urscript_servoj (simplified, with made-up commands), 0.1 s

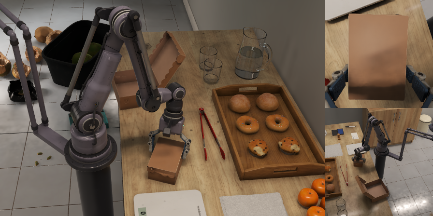R joints 27 25 166 -13 101 -51, 202 -162 38, -28 -12 -95, -40 92 0, 106. Camera -571 -701 1050, 61 45 -65, 62 -79 4
servoj([0.4651, 0.4323, 2.9016, -0.2355, 1.7668, -0.8961])
rq_move(0)

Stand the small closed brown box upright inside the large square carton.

rq_move(22)
